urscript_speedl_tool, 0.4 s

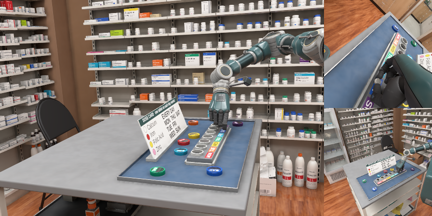R 219 348 1197, 0 100 1, -23 1 -97, 4, tips 18 33 106, 19 60 108, 7 44 69, -10 40 61, -21 40 55. Base. Camera 379, -1 21 98, 100 5 0

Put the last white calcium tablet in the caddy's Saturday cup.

speedl(in_tool([-0.095, -0.009, -0.003, 0.00, 0.00, 0.01]), a=5)
rq_move(255)
set_thumb([0.000, 0.000, 0.000])
set_index([-0.001, -0.002, -0.002])
set_middle([0.000, 0.003, -0.007])
set_ring([-0.002, 0.002, -0.008])
set_little([-0.002, 0.002, -0.006])
set_base([0.000, 0.000, 0.000])
